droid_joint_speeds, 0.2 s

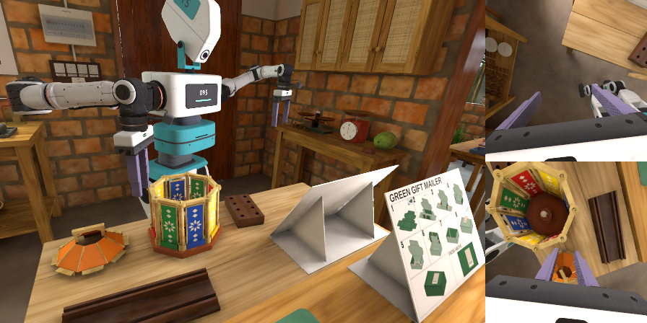R joints 83 98 -74 123 -84 96 -6, 304 -442 220, 1 0 -100, 52 -85 1, 40. L joints -15 109 29 117 -67 93 -145, 350 375 300, 0 0 -100, 0 -100 0, 128. Torso joints 367. Base. Camera 849 -808 538, -48 80 -35, 84 53 6

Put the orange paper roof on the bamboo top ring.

[0.24, 0.72, -0.62, 0.18, -0.17, -0.33, -1.22, 0.69, 0.00, -0.02, -0.01, 0.02, -0.02, 0.00, 0.01, 0.00, 0.007, 0.000, 0.000, 0.00]
